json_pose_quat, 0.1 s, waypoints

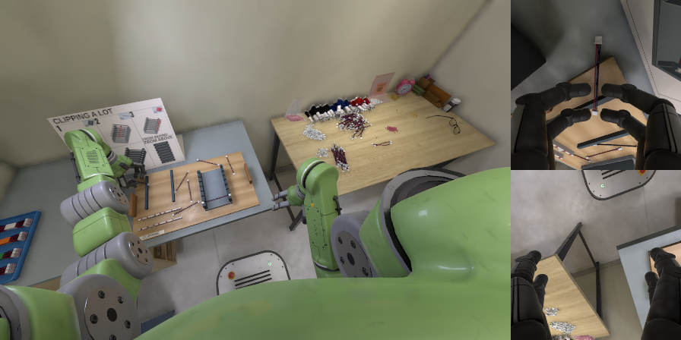R 282 -218 113, 10 -3 -100, 29 96 0, 126, tips 18 -79 144, 18 78 144, -18 78 144, -18 -78 144. L 591 402 37, -9 -14 -99, 86 -50 -1, 11, tips 18 13 131, 18 -14 131, -18 -13 130, -18 14 131. Base. Camera 100 -16 717, 51 -14 -85, -25 -97 0
{"right": {"position": [0.282, -0.218, 0.113], "rotation": [0.049, 0.145, 0.988, -0.007], "gripper": 0.126, "thumb": [0.018, -0.079, 0.144], "index": [0.018, 0.078, 0.144], "middle": [-0.018, 0.078, 0.144], "ring": [-0.018, -0.078, 0.144]}, "left": {"position": [0.591, 0.402, 0.037], "rotation": [0.039, 0.863, 0.497, -0.077], "gripper": 0.011, "thumb": [0.018, 0.013, 0.131], "index": [0.018, -0.014, 0.131], "middle": [-0.018, -0.013, 0.130], "ring": [-0.018, 0.014, 0.131]}, "base": [0.000, 0.000, 0.000]}

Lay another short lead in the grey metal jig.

{"right": {"index": [0.018, 0.079, 0.144], "middle": [-0.018, 0.079, 0.144], "ring": [-0.018, -0.079, 0.144]}, "left": {"position": [0.598, 0.412, 0.036], "rotation": [0.041, 0.870, 0.485, -0.075]}}
